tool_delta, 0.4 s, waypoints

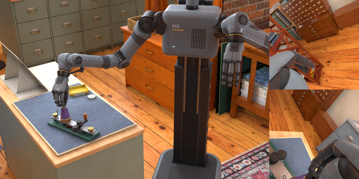R -395 936 1710, -1 100 1, -31 1 -95, 18, tips 17 29 123, 25 64 124, 6 64 124, -13 42 57. L 352 649 1367, 1 100 0, 28 0 96, 96, tips 17 13 122, 29 -106 123, 6 -107 125, -18 -107 121. Base. Camera 1094, -1 45 89, 100 3 0

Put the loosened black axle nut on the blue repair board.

R498500499498501416486t502517495i499491497m500494497r500499500 L500499500500500500500 B500500500
